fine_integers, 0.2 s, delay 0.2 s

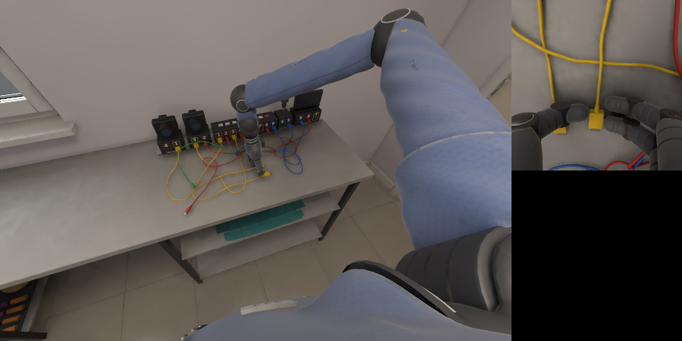R 718 -236 5, 0 -14 -99, 100 -1 0, 20, tips 0 -22 159, 15 20 160, -15 20 160. Base. Head -19 49. Camera 131 -31 701, 62 -21 -76, -32 -95 0
71843,-23609,479,21658,21340,-1539,1974,0,-2181,15856,1517,2040,15976,-1517,2046,15989,0,0,0,-3251,8511

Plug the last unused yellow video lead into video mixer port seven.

71820,-23602,431,21651,21346,-1562,1743,0,-2296,15841,1517,1418,15964,-1517,2036,16007,-4,-3,0,-3247,8510
